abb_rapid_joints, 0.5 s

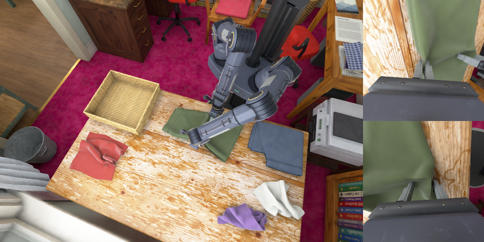R joints -56 74 -22 110 35 3 84, 359 56 779, 19 6 -98, -94 -29 -19, 52. L joints 2 69 12 66 -28 65 -50, 544 113 829, -25 -8 -97, -92 -28 26, 5. Torso joints 565. Base. Camera 814 311 1837, -25 -33 -91, -74 67 -4
T_ROB_R: MoveAbsJ [-56.3,73.9,-21.8,110.1,35.5,3.2,84.2], vmax, fine, tool0;
T_ROB_R: g_MoveTo 51.7;
T_ROB_L: MoveAbsJ [1.9,69.3,12.1,65.5,-28.1,65.1,-50.1], vmax, fine, tool0;
T_ROB_L: g_MoveTo 5.1;
Set_torso [564.7];
Set_base [0.0,0.0,0.0];

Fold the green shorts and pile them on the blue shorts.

T_ROB_R: MoveAbsJ [-55.0,75.3,-23.8,104.3,29.9,15.2,88.6], vmax, fine, tool0;
T_ROB_L: g_MoveTo 4.3;
Set_base [0.1,0.0,0.0];
